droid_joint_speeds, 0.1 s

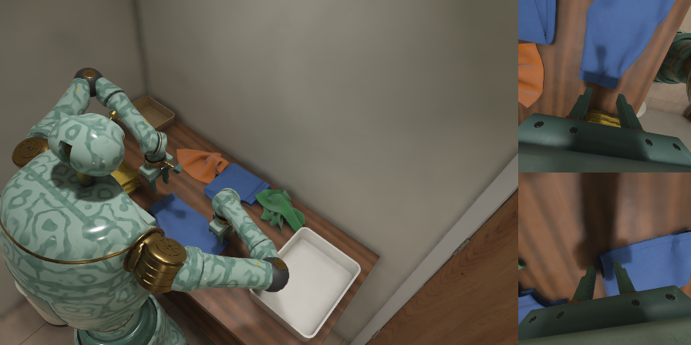R joints 65 42 -81 115 96 -107 19, 398 -163 55, 1 0 -100, -100 5 -1, 33. L joints 109 32 -111 128 112 -85 29, 353 107 163, 0 0 -100, -100 0 0, 44. Torso joints 320. Base. Camera -179 -615 1249, 57 34 -75, 61 -78 10

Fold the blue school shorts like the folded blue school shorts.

[0.30, 0.10, -0.07, 0.47, 0.40, -0.25, 0.48, 0.63, 0.00, 0.00, 0.00, 0.01, 0.00, 0.00, 0.01, 0.60, 0.000, 0.000, 0.000, 0.00]
